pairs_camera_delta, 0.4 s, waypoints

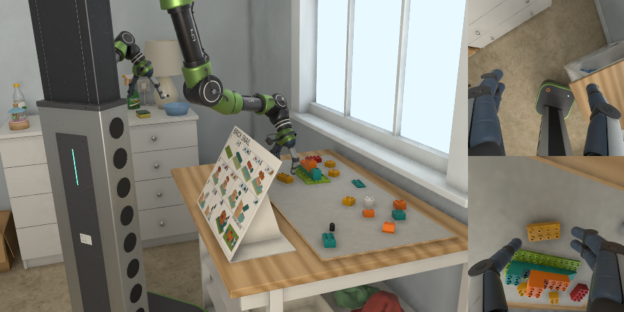R 193 40 1729, 0 94 35, -56 -29 78, 78, tips 0 -48 146, 12 47 147, -12 47 147. L -382 -267 1973, 3 87 50, 96 10 -25, 126, tips 0 75 145, 12 -74 147, -12 -74 147. Base. Camera 634, -4 -95 -30

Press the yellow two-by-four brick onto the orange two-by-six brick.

R: position x=+1 y=+28 z=+10 grip=-2 thumb thumb_x=+0 thumb_y=+2 thumb_z=+0 index index_x=+0 index_y=-2 index_z=+0 middle middle_x=+0 middle_y=-2 middle_z=+0 | L: position x=+0 y=+0 z=+0 | base forward=+0 left=+0 turn_left=+0.0
